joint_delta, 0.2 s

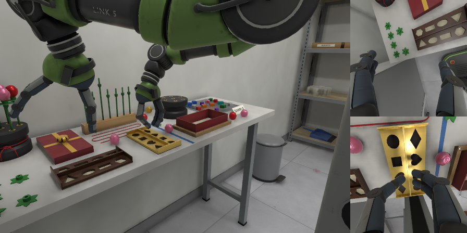R joints -26 11 68 34 -65 108, 480 26 70, -1 -8 -100, -5 -100 8, 13, tips 0 -15 145, 12 15 147, -12 15 147. L joints 29 -14 116 20 -109 33, 390 352 189, 38 23 -90, -41 -83 -38, 126, tips 0 75 145, 12 -74 147, -12 -74 147. Torso joints 816. Base. Camera -99 484 334, 67 -67 -31, -71 -71 -1

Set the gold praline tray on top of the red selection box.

R502516435515540467500t500500500i500500499m500500499
